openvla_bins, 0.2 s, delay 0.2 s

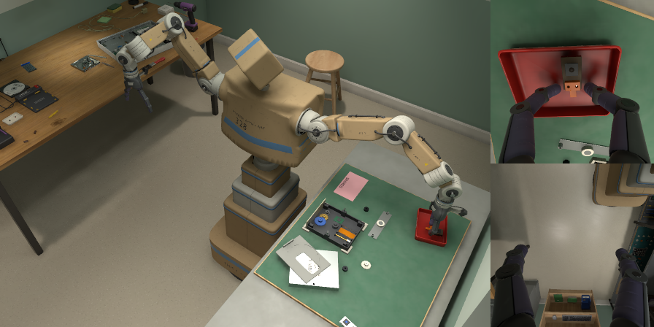R -464 -260 1866, 2 71 70, 80 42 -44, 126, tips 0 -74 146, 0 74 147. L 714 245 1646, 2 71 70, -34 67 -66, 33, tips 0 25 145, 0 -24 146. Base. Camera 1386, -2 -71 -70

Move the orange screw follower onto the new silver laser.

128 128 128 128 128 128 255 128 128 128 128 128 128 128 128 128 128 128 128 67 128 126 128 128 130 128 128 128 128
